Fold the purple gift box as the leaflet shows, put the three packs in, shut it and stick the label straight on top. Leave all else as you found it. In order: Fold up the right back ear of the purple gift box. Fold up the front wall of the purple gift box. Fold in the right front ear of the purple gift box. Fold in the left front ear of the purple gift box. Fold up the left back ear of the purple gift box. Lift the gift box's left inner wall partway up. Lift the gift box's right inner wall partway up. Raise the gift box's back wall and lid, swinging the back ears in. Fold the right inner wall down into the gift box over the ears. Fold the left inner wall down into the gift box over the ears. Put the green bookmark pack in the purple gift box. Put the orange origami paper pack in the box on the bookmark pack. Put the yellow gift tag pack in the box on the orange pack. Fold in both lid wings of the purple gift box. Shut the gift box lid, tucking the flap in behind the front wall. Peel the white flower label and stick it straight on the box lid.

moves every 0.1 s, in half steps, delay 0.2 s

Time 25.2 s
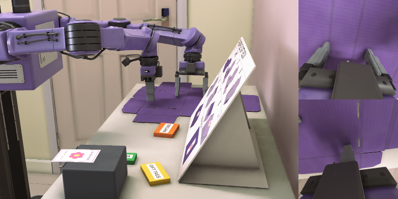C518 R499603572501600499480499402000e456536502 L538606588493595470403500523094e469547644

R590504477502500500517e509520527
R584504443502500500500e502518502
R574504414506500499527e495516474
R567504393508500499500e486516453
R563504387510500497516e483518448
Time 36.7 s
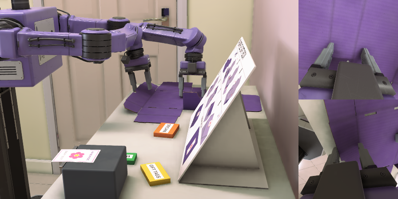C518 R494597602525597494594474479050e461541524 L539606588493595470403500523074e469546641

R588468479492502471500e500492502
R582490482495500478488
R570514483496500484500
R559528487498500486492
R545540488496500484500
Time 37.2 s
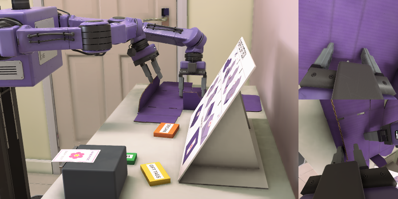C518 R508592598542590490588457480028e461539524 L539606588493595470403500523074e469545641

R537546491496500484500e498526500
R526542495 Le500510500
R518532496500502496500
R510506499507510507500
R494472499514522518500
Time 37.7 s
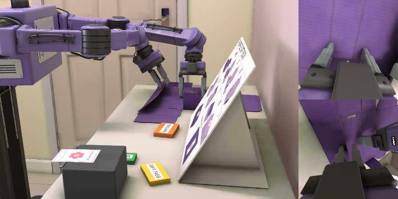C518 R514597597550586488583448481020e461542524 L539606588493595470403501523073e469545641

R465440494519530524500
R432422484521532524479
R400442474520534518500e493446444
R383474464518538514500e490456437
R378510455515542510500e488472435
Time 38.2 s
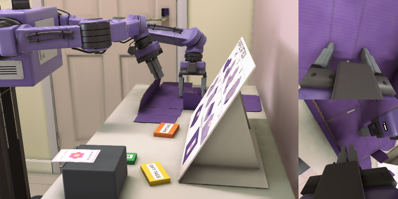C518 R501585594536593492583465456000e460534519 L539606588493595470403500523074e469546642

R382534444513544510500e488486433
R401560430513544510500
R421578415513544510500
R446592406515544508500e471536409
R466594401515544508500e464548406 Le500510502
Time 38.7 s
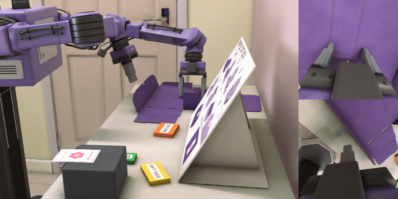C518 R480593583529595492568474432000e457532504 L539606588493595470403500523074e469545642

R487574399515542508500e456548403
R507544396513542508500e448528406
R529518410513542504500e452512423
R549500425510542503500e463502446
R566490444509538505500
